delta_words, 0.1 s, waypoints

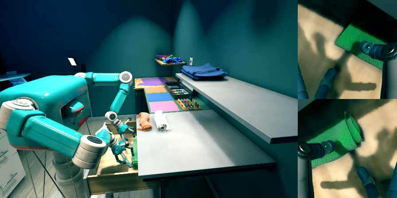R -140 626 743, 56 83 5, -77 54 -33, 47, tips 0 -30 123, 96 0 109, 0 30 123, -96 0 108. L -154 628 960, 55 83 4, 82 -53 -21, 50, tips 0 30 124, 97 0 108, 0 -33 124, -96 0 109. Base. Camera 1298, -1 33 94, 100 3 0

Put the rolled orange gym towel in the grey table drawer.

R left 20 up 52 near 2 tipnear 1 tipleft 5 open 1t500500500i499500500m500501500r501500501 L left 20 up 52 near 2 tipnear 1 tipleft 5 close 1t500501500i499500500m500501499r500500500 B500500500
